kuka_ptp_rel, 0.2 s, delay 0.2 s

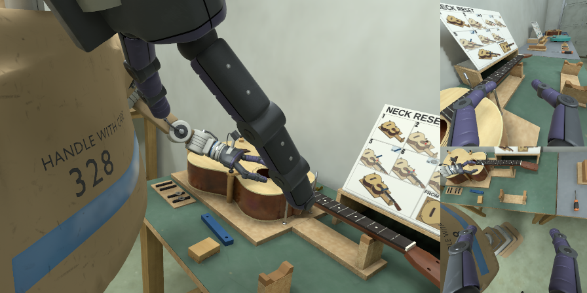R joints 125 48 -43 144 -83 46 -102, 232 -167 535, 31 46 -83, 69 -71 -13, 126, tips 0 -74 146, 0 74 147. L joints -45 62 7 90 10 35 143, 364 490 208, 90 -39 -21, -41 -91 -3, 63, tips 0 40 146, 0 -39 146. Torso joints 707. Base. Camera 241 -388 612, -2 94 -35, 100 4 4

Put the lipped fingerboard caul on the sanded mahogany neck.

R: PTP_REL {A1 0.11, A2 -0.20, A3 0.01, A4 0.02, A5 0.04, A6 0.00, A7 0.25}
L: PTP_REL {A1 0.01, A2 -0.03, A3 0.00, A4 -0.15, A5 0.01, A6 0.17, A7 0.03}
L: GRIP(62.3)
SET_base({forward 5.1, left -15.8, turn_left 2.31})
